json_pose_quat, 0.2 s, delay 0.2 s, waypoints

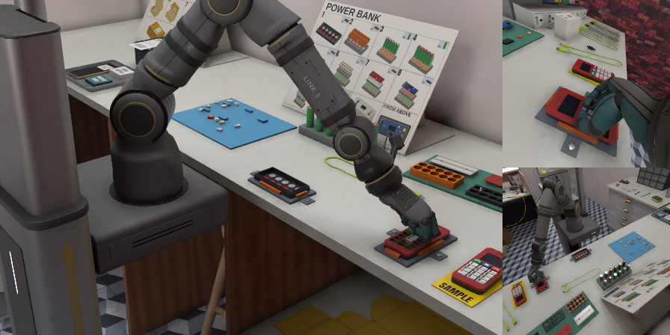R 363 -409 20, 41 5 -91, -7 -99 -8, 4, tips 14 26 91, 15 48 92, 6 36 58. Base. Camera -506 -1001 640, 57 70 -44, 77 -63 0
{"arm": {"position": [0.363, -0.409, 0.020], "rotation": [0.033, -0.976, 0.044, -0.210], "gripper": 0.004, "thumb": [0.014, 0.026, 0.091], "index": [0.015, 0.048, 0.092], "middle": [0.006, 0.036, 0.058]}, "base": [0.000, 0.000, 0.000]}

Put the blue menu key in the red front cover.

{"arm": {"position": [0.361, -0.409, 0.021], "rotation": [-0.008, -0.949, 0.030, -0.312], "gripper": 0.000, "thumb": [0.015, 0.029, 0.089], "index": [0.015, 0.045, 0.091], "middle": [0.005, 0.036, 0.058]}}
